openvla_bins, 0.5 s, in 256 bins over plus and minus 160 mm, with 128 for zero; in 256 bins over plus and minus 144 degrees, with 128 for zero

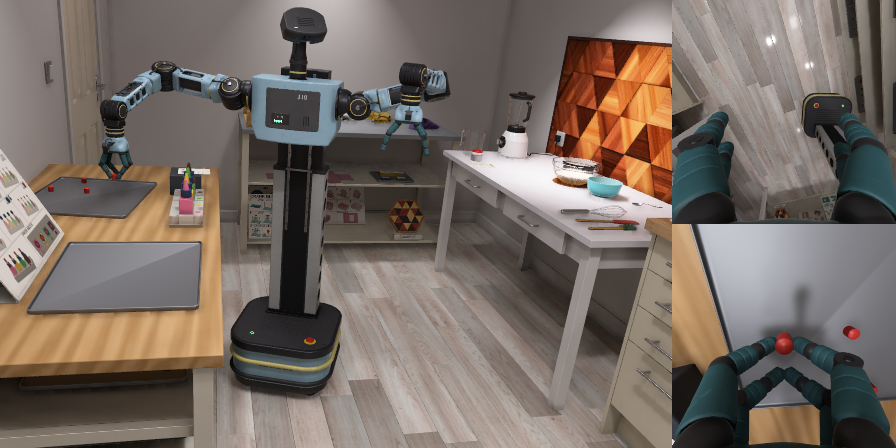R -762 -174 2011, -8 94 33, -100 -9 1, 13, tips 19 -14 131, 19 15 130, -19 7 128, -19 -6 128. L 213 -233 1780, -7 94 34, -99 -12 12, 112, tips 19 66 131, 19 -66 131, -19 -66 131, -19 66 131. Base. Camera 1482, 7 -94 -33

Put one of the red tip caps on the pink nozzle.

213 122 61 128 128 128 0 128 128 128 128 128 128 128 128 128 128 128 128 128 128 128 128 128 128 255 128 128 128 128 128 128 128 128 128 128 128 128 128 128 128
